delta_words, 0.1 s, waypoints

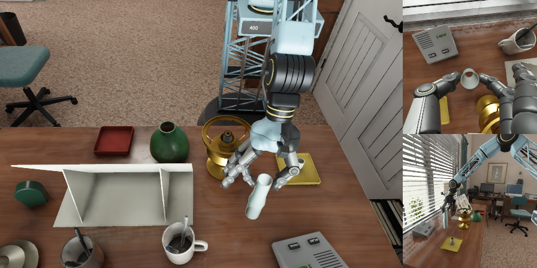R 171 562 340, -6 92 -38, -99 -1 15, 34, tips 0 -30 176, 30 100 175, 0 27 178, -30 99 175. Camera 754, 1 75 66, 100 -1 0

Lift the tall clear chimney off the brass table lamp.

R up 7 tipaway 0 open 5t500496500i500501500m500503500r500501500
